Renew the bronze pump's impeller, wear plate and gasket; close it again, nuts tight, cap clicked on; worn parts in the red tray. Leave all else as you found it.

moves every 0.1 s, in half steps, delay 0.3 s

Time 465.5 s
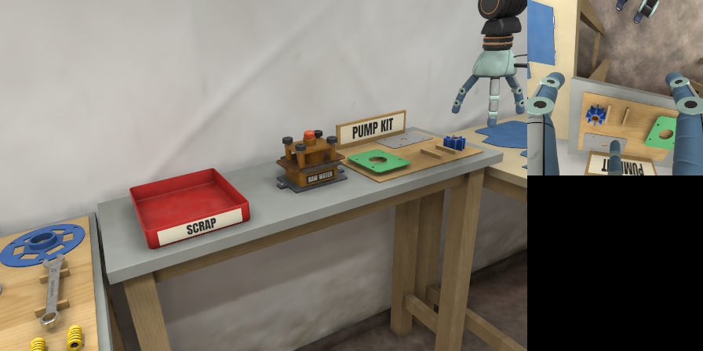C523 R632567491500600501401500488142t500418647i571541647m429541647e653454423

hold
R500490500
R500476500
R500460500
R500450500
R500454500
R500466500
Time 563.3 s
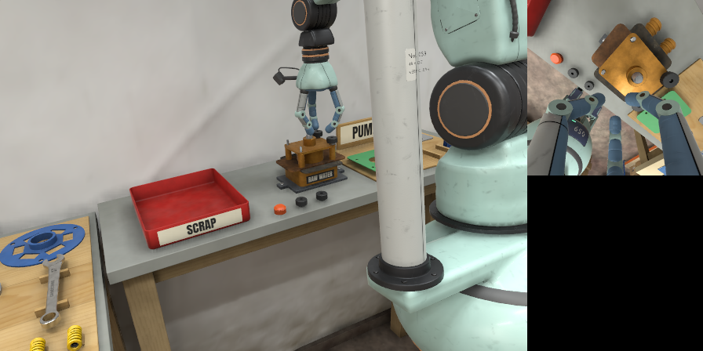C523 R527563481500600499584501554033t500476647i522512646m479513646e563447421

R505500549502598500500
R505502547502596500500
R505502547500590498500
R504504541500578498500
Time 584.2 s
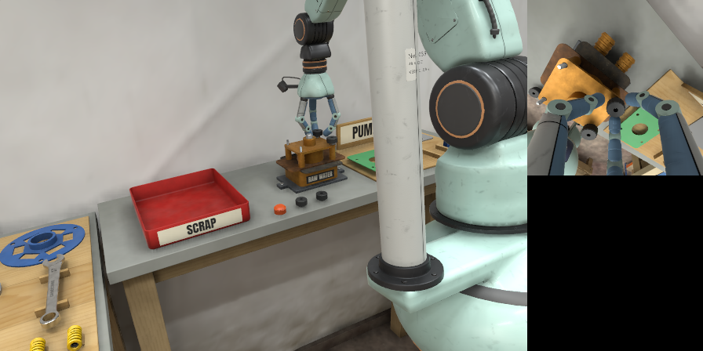C523 R529572503500600500589501546033t500475646i521512647m479512646e557457440

R500500500500610498500
R500500500502586500500
R500500500502558500500
R500500500500528500500
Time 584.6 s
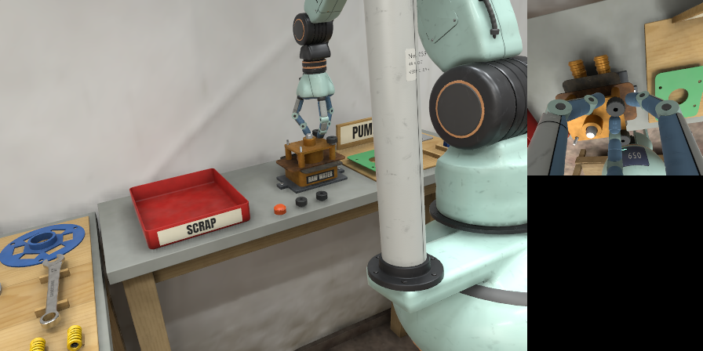C523 R529572503500600500593500462033t500475646i521512647m479512646e557457440

hold
hold
R500500500500500500500
hold
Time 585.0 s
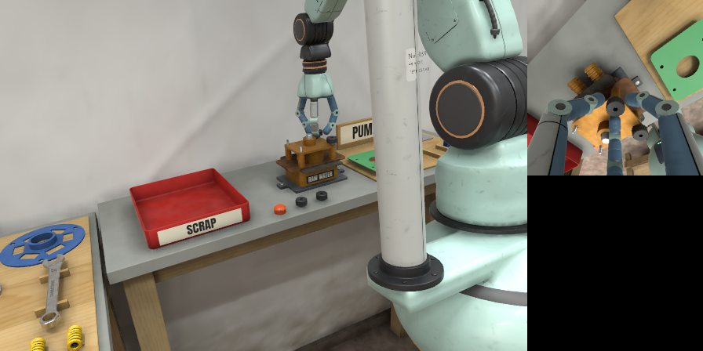C523 R529573503500600500573500431033t500475646i521512647m479512646e557457440

Rt500504500i495497500m504498500
R500500500500498500500
R500500500500492500500t500504500
R500500500500478500500t500504500i495497499m504498500
R500500500500458500500t500504500i499500499m504498500
R500500500500426500500t500504500m502499500
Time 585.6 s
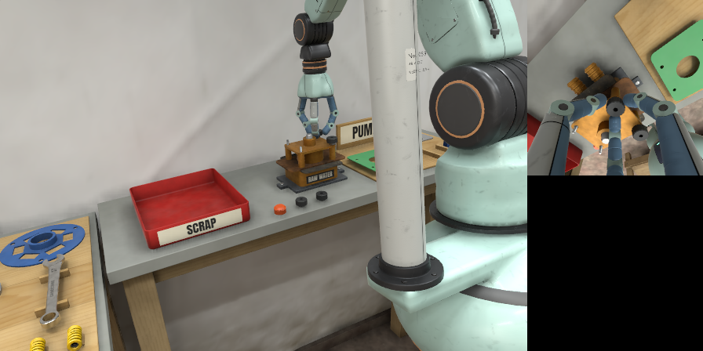C523 R529573503500600500574500432026t500479646i518510647m482510646e557457440

R500500500500396500500t500506497i491493495m508496496
R500500500500384500500t500511494i483488491m516492491
R500500500500382502500t500517490i476484484m524488484
R500498500500382502500t500517491i477485485
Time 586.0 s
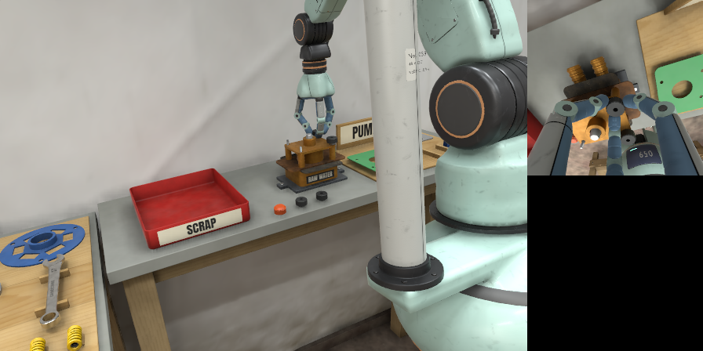C523 R529572503500600500595500469023t500481647i517511647m483509647e557457440

R500498500500382502500
R500498500500380500500m523489486
R500498500500380500500i478486486
R500498500500380502500
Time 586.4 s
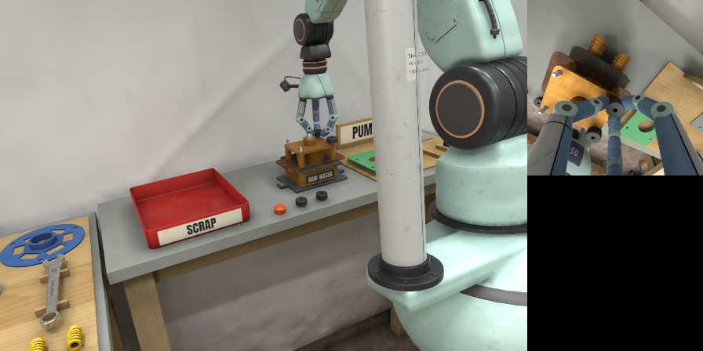C523 R529573503500600500584500554019t500483646i515509646m484508646e557457440

R500498500498384502500
R500498500500382500500
R498498500500380500500m524490485
R498498500500380502500
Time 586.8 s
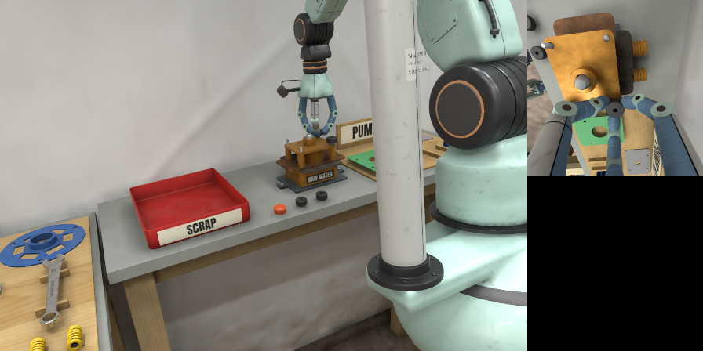C523 R529573503499600500511500599019t500483646i515510646m484508646e557457440

R500498500500380502500
R500498500500382500500
R498498500500382500500
R498498500500380500500
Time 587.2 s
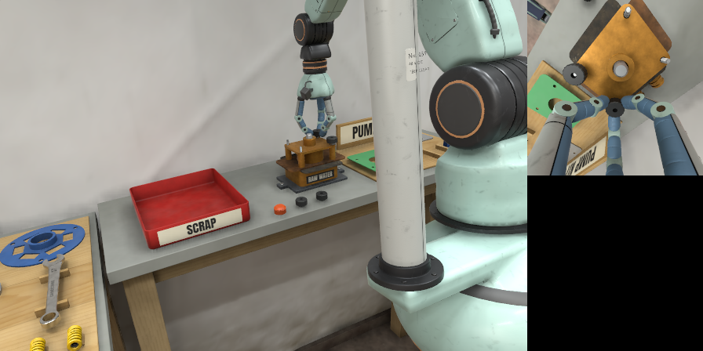C523 R529573503500600500430500571019t500483646i515509646m484508646e557457440

R500498500500382502500
R500498498500382502500
R500498498500380500500
R498498500500382500500
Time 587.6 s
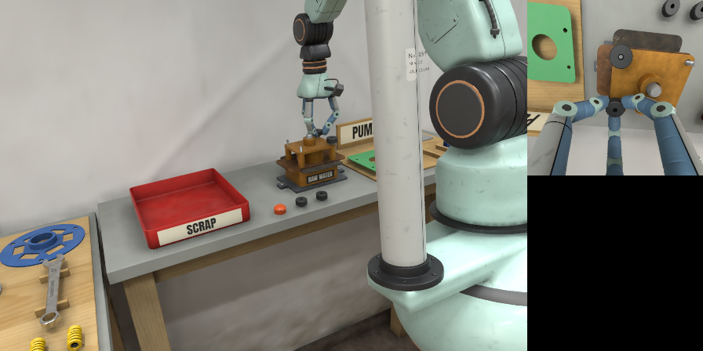C523 R529573503500600500400500490019t500482646i515509646m484508646e557457440

R498498500500382500500
R500498498500382502500i478486486m524491486
R500498498500386502500
R500498500500412500500
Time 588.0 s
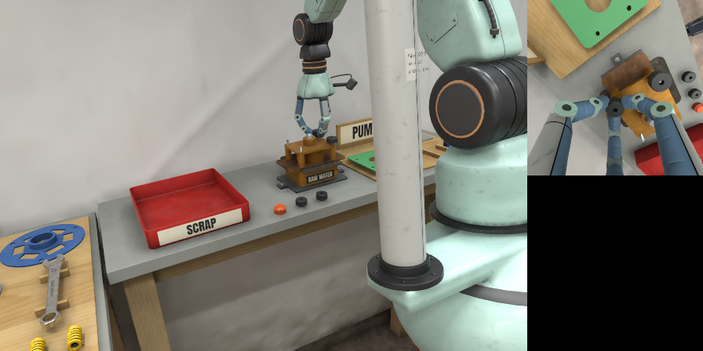C523 R529573503500600500445500417019t500483646i515509646m485508645e557457440

R500498498500440500500
R500498498500470500500t500514492i481487488m521492488
Rt500511494i484490491m517495491
hold
